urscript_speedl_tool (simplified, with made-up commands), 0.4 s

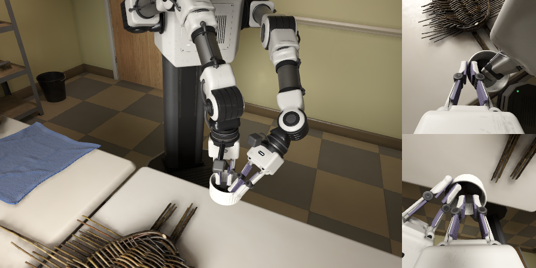R 83 504 548, 8 100 1, -98 8 16, 15. L 114 511 511, -62 67 -41, -55 0 83, 7. Camera 628, 3 56 83, 100 -4 0

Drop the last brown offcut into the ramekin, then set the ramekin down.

right: speedl(in_tool([0.004, 0.031, -0.076, 0.00, 0.00, 0.00]), a=5)
right: rq_move(215)
left: speedl(in_tool([-0.017, -0.012, 0.018, 0.10, 0.01, -0.08]), a=5)
left: rq_move(255)
